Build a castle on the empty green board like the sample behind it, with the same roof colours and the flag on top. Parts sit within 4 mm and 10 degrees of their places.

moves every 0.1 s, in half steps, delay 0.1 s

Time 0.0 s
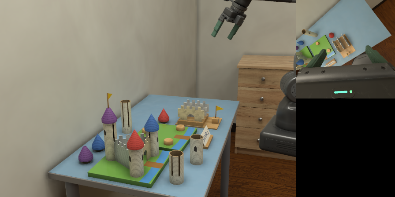C517 R582543613457588523575520564110e693492566

hold
B500504500
B500514500
B499528500
B499542501
B499553501
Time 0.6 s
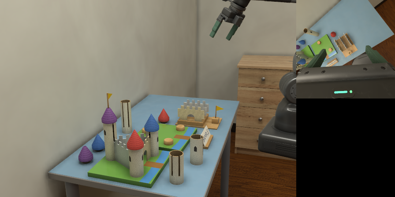C517 R577543604457587523574520564110e687492557

B499559501
B499562501
B499561501
B499557500
B499549500
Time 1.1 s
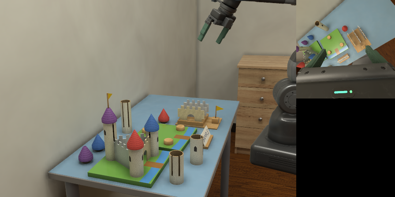C517 R561543579457588523574520564110e674492535

B499538500
R501500504 B500525501
B500511500
hold
hold
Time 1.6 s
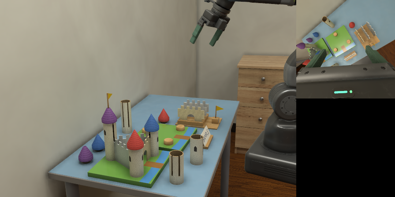C517 R553543566457588523574519564110e664492520

hold
hold
R496518483500500500468
R497538465
R494560441502498500500
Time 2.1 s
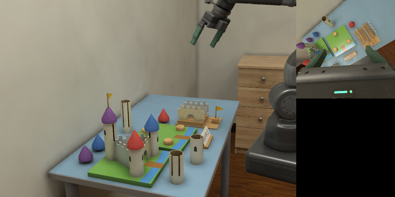C517 R553546564457588523574520564110e665492521

R492576424504498501500
R491584418510496503500
R491586418513494506500
R490582420515492506500
R490580424515490506500
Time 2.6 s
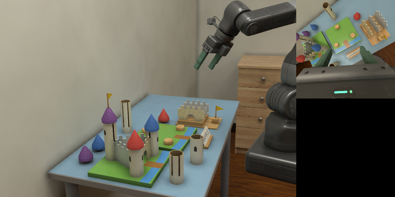C517 R551566544454584529572516568078e666493538

R488578426517490506500
R490576426517490508500
R490576424517490508500
R490578424517492508500
R488582422517492508500
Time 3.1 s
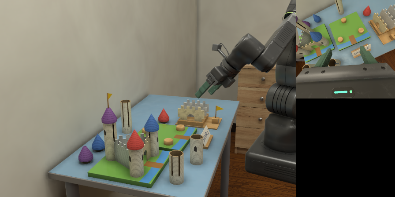C517 R549586524446575538565509575078e644487541

R486582420517490508500
R488582420517490506500
R490580422515492506500
R492564440511496506500
R495542461506496503500
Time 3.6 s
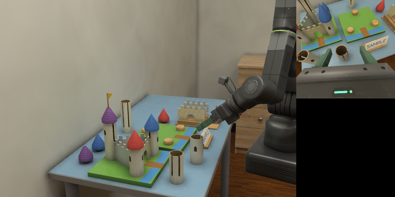C517 R546609502438563546559500581078e608489503

R498518482502498502500
hold
R500500502
hold
hold
R500500502
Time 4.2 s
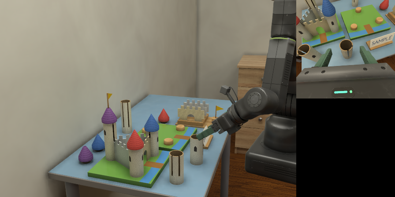C517 R545611500437562546558500581078e606491498

R499500504
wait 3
R488518513
R475540523
R464554528
R464558528
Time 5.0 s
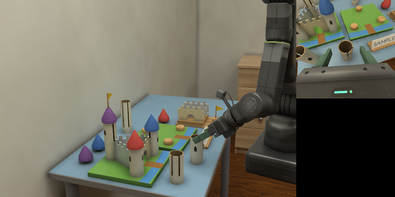C517 R542617503437562546558500581078e600493495

R473548525
R482532518500500500488
R491516509
R495508505500500500465
hold
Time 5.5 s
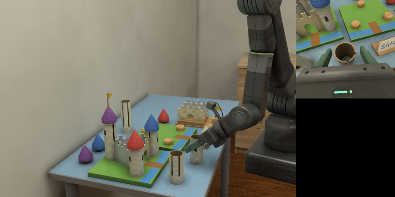C517 R536626507437562546559500581074e583501492

R500500502
hold
R500496500498498500500
R500478500496496497500
R500460502495492493500
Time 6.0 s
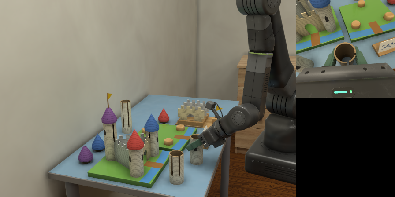C517 R536626507437563545558500582044e583501492

R497450508490482485500
R492450511487472476500
R485456518487464476500
R481464520489460478500
R478472525492458481500
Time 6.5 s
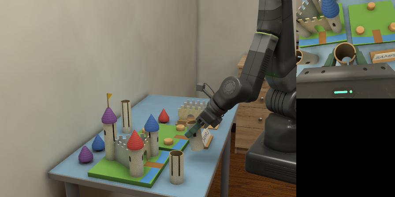C517 R533614510441577524538500593044e601489513

R478478525494454485500
R476484527493452489500
R476488529495450491500
R476492529497450494500
R476494527494448499500
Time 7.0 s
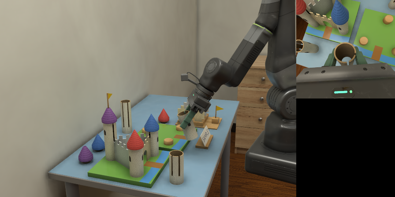C517 R527609517446584496496502600044e610486526

R474498527493448505500
R474502527493448509500
R476506529492448511500
R476508529490448515500
R476510527489450521500
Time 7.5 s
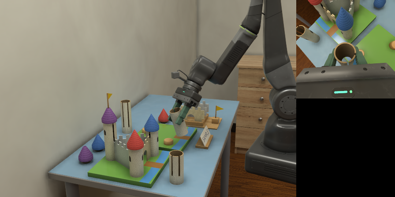C517 R520610525451579462446507584044e597489536

R476512527487454522500
R478512525487462522500
R481512522489468523500
R488508515492478517500
R493504509494488511500
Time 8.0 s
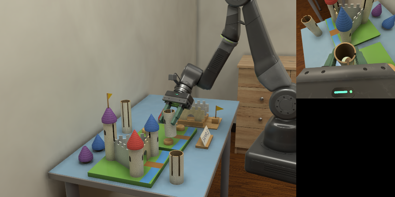C517 R514613531454565440422502562044e584496549

R497502504497494506500
hold
hold
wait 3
R503498496
hold
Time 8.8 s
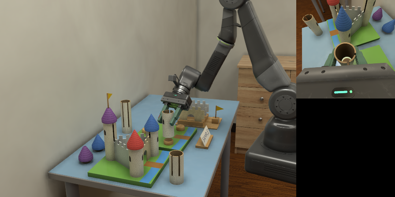C517 R513614532454562437419500559044e581498552

hold
hold
R502504500
R502512498502502500500
R500514498
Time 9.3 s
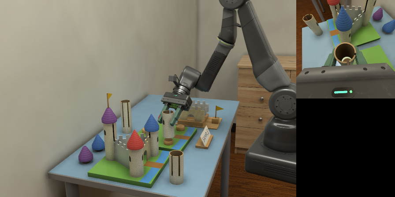C517 R514614532454562437419500559044e580498552

R500514498500500500500
R502518500
R502522500
R502520500
R502516500
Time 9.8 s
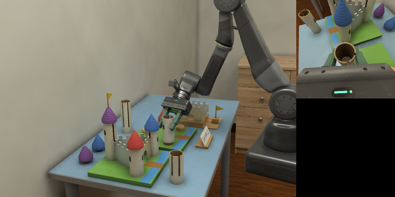C517 R514620531454562437420500559044e576501553

R502512500
R502508498
R502504498
hold
hold
